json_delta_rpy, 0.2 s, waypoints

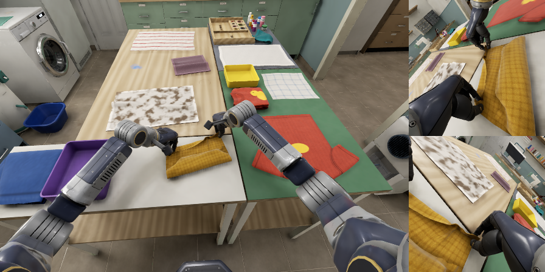R 629 -92 20, 0 -1 -100, 95 32 0, 0, tips 15 36 124, 16 55 126, 6 44 74, -10 40 66, -21 39 60. L 547 104 21, 0 0 -100, -82 58 0, 0, tips 15 -35 124, 16 -57 126, 6 -44 74, -10 -40 66, -22 -39 60. Base. Camera 112 -4 620, 64 -3 -76, -5 -100 0

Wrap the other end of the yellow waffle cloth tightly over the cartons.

{"right": {"thumb": {"thumb_x": 0.1, "thumb_y": 4.0, "thumb_z": 0.0}, "index": {"index_x": 1.0, "index_y": -6.0, "index_z": -1.0}, "middle": {"middle_x": 0.0, "middle_y": 0.6, "middle_z": -0.3}, "ring": {"ring_x": 0.0, "ring_y": 0.7, "ring_z": -0.3}, "little": {"little_x": 0.3, "little_y": 0.8, "little_z": -0.5}}, "left": {"position": {"x": 1.6, "y": -1.7, "z": -0.4}, "thumb": {"thumb_x": 0.1, "thumb_y": -4.0, "thumb_z": 0.0}, "index": {"index_x": 0.0, "index_y": 5.0, "index_z": 0.0}, "middle": {"middle_x": -0.5, "middle_y": 0.0, "middle_z": 0.3}, "ring": {"ring_x": -0.1, "ring_y": -0.8, "ring_z": -0.5}, "little": {"little_x": 0.2, "little_y": 0.0, "little_z": 0.1}}}
